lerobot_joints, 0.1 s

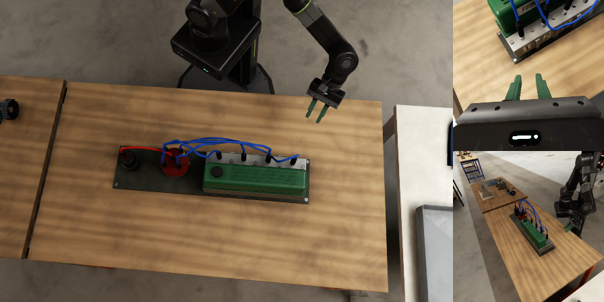R joints -97 42 88 -42 60 119, 170 536 163, 58 5 -81, 7 -100 -1, 28. Torso joints 466. Base. Camera 759 653 1434, -24 -21 -95, -59 81 -4
{"j1.pos": -97.3, "j2.pos": 41.5, "j3.pos": 88.4, "j4.pos": -42.2, "j5.pos": 59.7, "j6.pos": 118.9, "grip.pos": 25, "t1.pos": 466.1, "forward.pos": 0.0, "left.pos": 0.0, "turn_left.pos": 0.0}

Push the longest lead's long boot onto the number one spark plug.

{"j1.pos": -99.9, "j2.pos": 34.2, "j3.pos": 96.6, "j4.pos": -43.8, "j5.pos": 60.1, "j6.pos": 120.4, "grip.pos": 25, "t1.pos": 466.1, "forward.pos": -0.1, "left.pos": 0.0, "turn_left.pos": 0.0}
